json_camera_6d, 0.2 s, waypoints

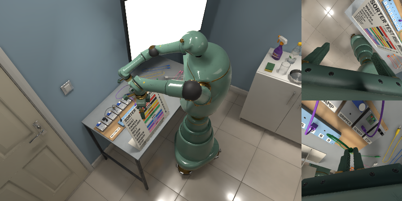R -135 -119 1853, 38 50 78, -35 -70 62, 11. L -40 49 1252, 10 63 77, 3 -77 64, 110. Base. Camera 1487, -10 -63 -77
{"right": {"position": [-0.135, -0.119, 1.853], "rotation": [-0.857, 0.507, 0.092, -0.349, -0.702, 0.621], "gripper": 0.011}, "left": {"position": [-0.040, 0.049, 1.252], "rotation": [-0.995, 0.042, 0.094, 0.028, -0.772, 0.635], "gripper": 0.110}, "base": [0.000, 0.000, 0.000]}

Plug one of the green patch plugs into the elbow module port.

{"right": {"position": [-0.172, -0.097, 1.831], "rotation": [-0.961, 0.271, -0.064, -0.249, -0.733, 0.634], "gripper": 0.000}, "left": {"position": [-0.040, 0.049, 1.252], "rotation": [-0.995, 0.040, 0.090, 0.027, -0.772, 0.635], "gripper": 0.110}, "base": [0.000, 0.000, 0.000]}
